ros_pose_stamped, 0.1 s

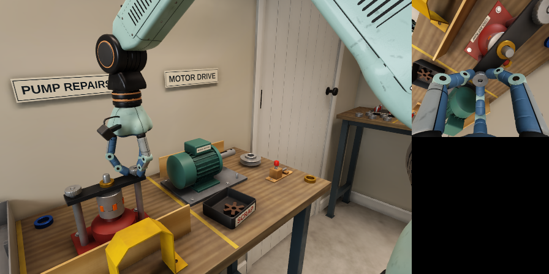R 477 174 150, 0 0 -100, 98 22 0, 23, tips 0 -20 145, 17 9 145, -17 10 146. Base. Camera -28 329 390, 77 -55 -31, -58 -81 -2
pose: {position: {x: 0.4772, y: 0.1744, z: 0.1503}, orientation: {x: 0.624, y: 0.781, z: 0.003, w: 0.000}}
gripper: {position: 0.0234}
thumb: {thumb_x: 0.0000, thumb_y: -0.0199, thumb_z: 0.1455}
index: {index_x: 0.0175, index_y: 0.0093, index_z: 0.1452}
middle: {middle_x: -0.0169, middle_y: 0.0096, middle_z: 0.1455}
base: {forward: 0.0000, left: 0.0000, turn_left: 0.000}

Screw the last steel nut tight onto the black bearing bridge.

pose: {position: {x: 0.4771, y: 0.1753, z: 0.1514}, orientation: {x: 0.800, y: 0.600, z: 0.005, w: -0.003}}
gripper: {position: 0.0089}
thumb: {thumb_x: 0.0000, thumb_y: -0.0048, thumb_z: 0.1383}
index: {index_x: -0.0028, index_y: -0.0013, index_z: 0.1331}
middle: {middle_x: 0.0035, middle_y: -0.0020, middle_z: 0.1334}
base: {forward: 0.0000, left: -0.0002, turn_left: 0.000}
